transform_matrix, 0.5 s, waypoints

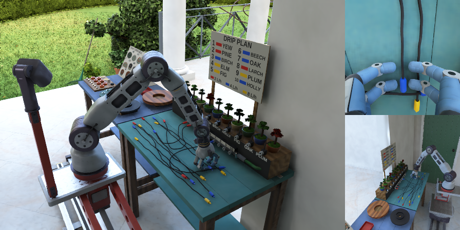R 58 -532 1, -1 -21 -98, -7 -98 21, 21, tips 18 -18 130, 18 18 131, -18 19 131, -18 -18 130. Base. Camera -831 299 915, 73 -50 -46, -56 -83 0
matrix: 0.997 -0.071 -0.014 0.058 -0.072 -0.976 -0.208 -0.532 0.001 0.208 -0.978 0.001; gripper: 0.021; thumb: 0.018 -0.018 0.130; index: 0.018 0.018 0.131; middle: -0.018 0.019 0.131; ring: -0.018 -0.018 0.130
base: 0.000 0.000 0.000

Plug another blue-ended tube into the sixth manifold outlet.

matrix: 0.997 -0.070 -0.014 0.057 -0.072 -0.975 -0.212 -0.532 0.001 0.212 -0.977 -0.002; gripper: 0.009; thumb: 0.018 -0.013 0.131; index: 0.018 0.011 0.131; middle: -0.018 0.012 0.131; ring: -0.018 -0.014 0.131
